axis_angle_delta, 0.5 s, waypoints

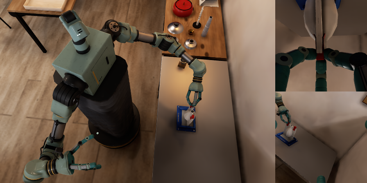R 290 -402 492, 76 64 -7, 64 -77 -4, 142, tips 0 -82 147, 71 41 147, -71 41 147. L 629 152 174, 21 -80 -56, 78 49 -40, 8, tips 0 11 145, 11 -8 144, -9 -5 145. Base. Camera 517 -401 1290, -21 39 -90, 91 42 -3

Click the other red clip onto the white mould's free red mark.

right position: 0.2 0.0 0.0
left position: -0.1 0.0 -0.2; rotation: 0.85 0.52 -0.02 0.8; gripper: 2.1; thumb: 0.1 -2.7 -2.0; index: -2.7 2.5 -2.6; middle: 2.2 1.7 -1.7
base: 0.0 0.0 0.0
